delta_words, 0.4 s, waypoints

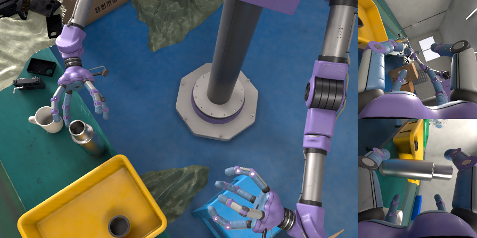R -342 1135 415, 21 21 -96, -66 -69 -29, 176, tips 0 -99 179, 98 0 179, 0 97 179, -99 0 179. L 126 986 130, -92 -12 37, -6 -90 -44, 100, tips 0 59 179, 60 0 179, 0 -60 179, -59 0 179. Camera 1289, 0 94 34, 100 0 0

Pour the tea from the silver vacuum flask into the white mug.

R right 10 down 14 near 49 tipaway 0 close 26t500510500i484500500m500482500r516500500 L right 0 tipaway 0 close 1t500500500i501500500m500500500r499500500
